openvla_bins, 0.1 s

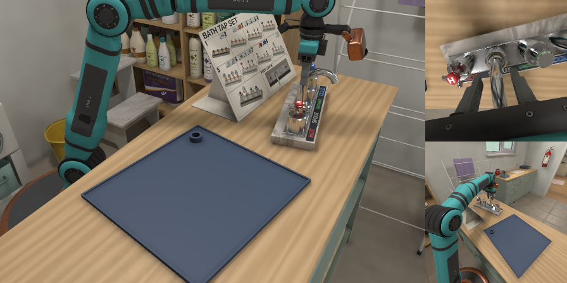R 272 -189 1115, 1 82 58, 34 -55 77, 46. Base. Camera 652, -1 -82 -58

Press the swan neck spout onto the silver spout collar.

128 113 117 128 128 128 106 128 128 128
